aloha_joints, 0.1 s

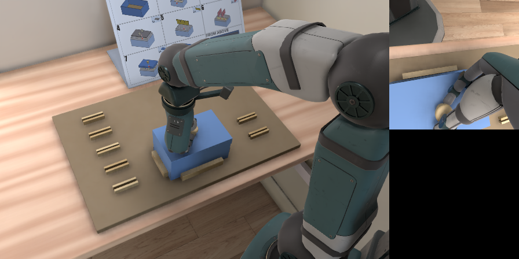R joints 16 0 127 53 -115, 380 -130 95, 9 -59 -80, -13 79 -60, 18, tips 10 8 127, 20 42 116, 6 40 64. Torso joints 491. Base. Camera 117 355 777, 30 -57 -76, -85 -52 6
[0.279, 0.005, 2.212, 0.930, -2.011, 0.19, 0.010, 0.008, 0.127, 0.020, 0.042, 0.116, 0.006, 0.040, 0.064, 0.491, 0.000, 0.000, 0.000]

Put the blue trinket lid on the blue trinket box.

[0.281, 0.009, 2.212, 0.929, -2.014, 0.21, 0.013, 0.002, 0.126, 0.020, 0.042, 0.116, 0.005, 0.040, 0.064, 0.491, 0.000, 0.000, 0.000]
